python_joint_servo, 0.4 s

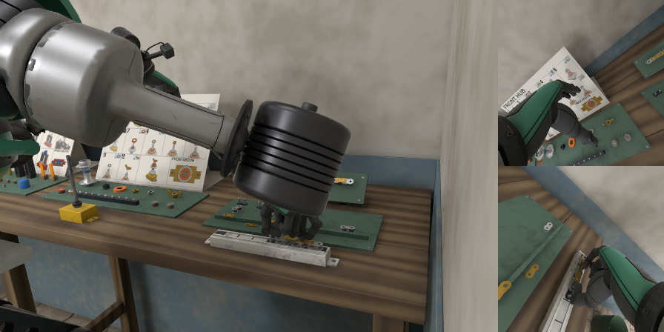R joints 39 64 -53 115 36 -110 130, 400 -370 34, 0 0 -100, 2 -100 0, 20, tips 17 22 107, 17 70 107, 7 45 63, -10 42 57, -22 41 52. L joints 58 3 -34 88 12 -100 34, 589 24 223, 0 0 -100, -100 0 0, 96, tips 15 12 123, 21 -106 124, 4 -106 125, -13 -107 122, -28 -104 102. Torso joints 284. Base. Camera -210 -598 370, 86 43 -28, 43 -90 -6
right.servo_j([0.673, 1.125, -0.930, 2.009, 0.630, -1.914, 2.267])
right.gripper.move(0.020)
right.move_thumb(0.017, 0.022, 0.107)
right.move_index(0.017, 0.070, 0.107)
right.move_middle(0.007, 0.045, 0.063)
right.move_ring(-0.010, 0.042, 0.057)
right.move_little(-0.022, 0.041, 0.052)
left.servo_j([1.016, 0.053, -0.594, 1.540, 0.205, -1.748, 0.601])
left.gripper.move(0.096)
left.move_thumb(0.015, 0.012, 0.123)
left.move_index(0.021, -0.106, 0.124)
left.move_middle(0.004, -0.106, 0.125)
left.move_ring(-0.013, -0.107, 0.122)
left.move_little(-0.028, -0.104, 0.102)
torso.move(0.284)
base.move(0.000, 0.000, 0.000)

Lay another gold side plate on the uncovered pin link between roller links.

right.servo_j([0.678, 1.152, -0.924, 2.042, 0.632, -1.900, 2.225])
right.gripper.move(0.021)
right.move_thumb(0.016, 0.022, 0.107)
right.move_index(0.017, 0.071, 0.108)
right.move_middle(0.007, 0.044, 0.068)
right.move_ring(-0.010, 0.042, 0.059)
right.move_little(-0.022, 0.040, 0.056)
